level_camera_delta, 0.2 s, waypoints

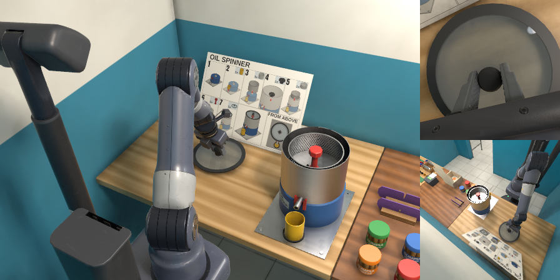R -46 1033 1199, 21 94 27, 80 -1 -60, 30. Base. Camera 1065, -5 63 77, 100 7 0

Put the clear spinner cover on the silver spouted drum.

R501459500500500500470 B500500500
